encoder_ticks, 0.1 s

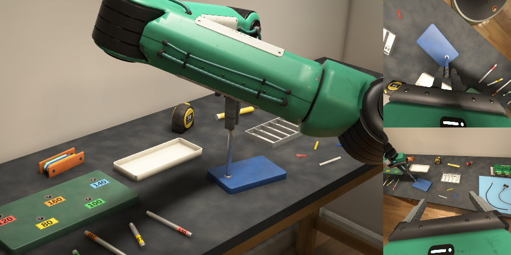R joints 71 31 -44 125 -109 86 26, 522 -30 323, 45 61 -65, 82 -58 2, 110. L joints -42 114 38 118 -77 76 -77, 482 384 151, 0 -1 -100, -88 48 0, 19. Torso joints 566. Camera -741 662 698, 90 -14 -41, -14 -99 3
2861,2403,1548,3474,804,3025,2346,110,1569,3343,2483,3391,1171,2916,1172,19,566

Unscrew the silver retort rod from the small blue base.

2861,2403,1548,3474,804,3025,2347,110,1563,3339,2491,3392,1166,2920,850,19,566
